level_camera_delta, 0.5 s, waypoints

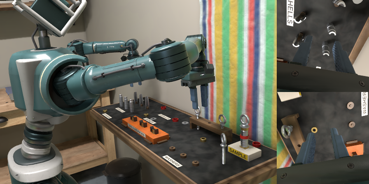R 190 306 928, 3 100 -6, -88 0 -47, 30. L -41 339 1468, 0 100 1, 88 -1 47, 40. Base. Camera 484, -2 25 97, 100 8 0

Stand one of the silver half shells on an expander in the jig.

R591476436507500505500 L550540456500496500500 B500500500
